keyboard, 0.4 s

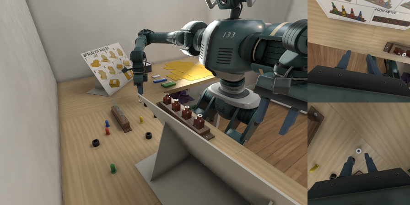R -91 394 807, 0 100 0, 7 0 100, 36. L 294 260 326, -1 100 -1, -49 0 87, 47. Base. Camera 454, -2 49 87, 100 4 0

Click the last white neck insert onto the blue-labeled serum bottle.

R> a6 f7 w4
